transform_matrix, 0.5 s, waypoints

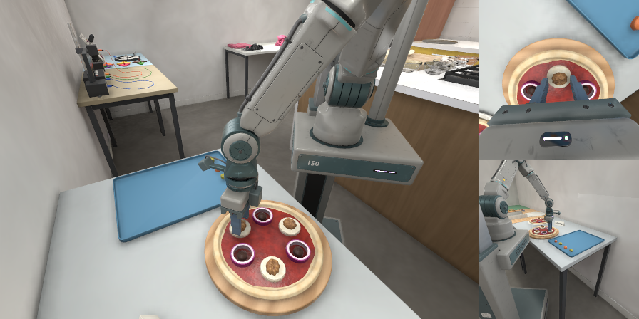R 410 -241 855, 1 0 -100, -99 15 -1, 43. Base. Camera 771 -159 1285, -81 -19 -56, -22 98 -1
matrix: -0.153 -0.988 0.007 0.410 -0.988 0.153 -0.004 -0.241 0.003 -0.008 -1.000 0.855; gripper: 0.043
base: 0.000 0.000 0.000

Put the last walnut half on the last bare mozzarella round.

matrix: -0.153 -0.988 0.007 0.416 -0.988 0.153 -0.004 -0.222 0.003 -0.008 -1.000 0.940; gripper: 0.086
